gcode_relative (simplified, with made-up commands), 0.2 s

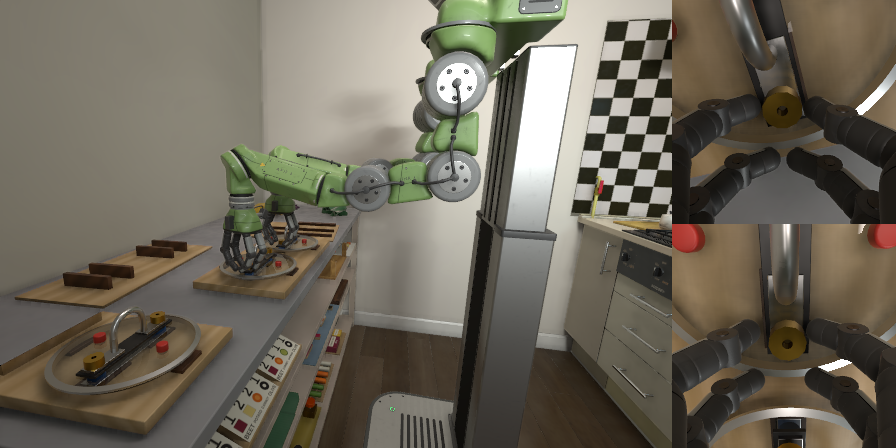R 543 -44 63, 1 0 -100, -100 -1 -1, 28, tips 19 -22 147, 18 22 147, -18 22 147, -18 -22 147. L 542 202 60, 0 1 -100, -96 28 0, 26, tips 18 20 147, 18 -23 146, -18 -10 142, -18 10 143. Base. Camera 161 905 344, 20 -96 -22, -98 -21 3

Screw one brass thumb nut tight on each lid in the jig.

T1 G91 G1 X0.0 Y0.0 Z0.0 A0.0 B0.0 C0.0 S28.1
T2 G91 G1 X0.0 Y0.0 Z0.0 A0.0 B0.0 C0.0 S27.6
T2 M100 (thumb) 0.0 0.9 -0.5
T2 M100 (index) 0.0 2.1 0.0
T2 M100 (middle) 0.0 -6.3 2.5
T2 M100 (ring) 0.0 6.3 2.5
